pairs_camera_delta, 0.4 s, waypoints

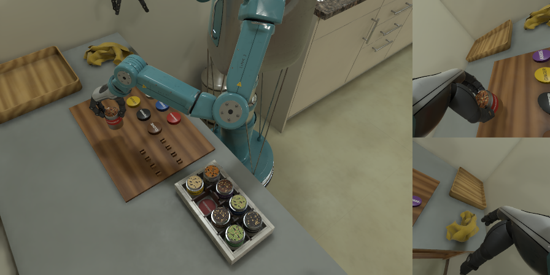R -298 -509 1199, 0 62 79, -99 9 -7, 96, tips 15 -12 123, 21 106 124, 4 106 125. L -300 -79 957, -1 62 79, 99 13 -9, 44, tips 15 -17 124, 21 -75 125, 4 -76 126. Base. Camera 841, 0 -62 -79

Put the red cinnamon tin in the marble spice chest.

R: position x=+0 y=+0 z=+0 rotation rx=+0.1 ry=+0.0 rz=+0.0 | L: position x=+117 y=+80 z=-62 rotation rx=+0.1 ry=+0.3 rz=-0.2 grip=-14 thumb thumb_x=+1 thumb_y=-18 thumb_z=-3 index index_x=-1 index_y=+12 index_z=-2 middle middle_x=+0 middle_y=+7 middle_z=-1 | base forward=+0 left=+0 turn_left=+0.0
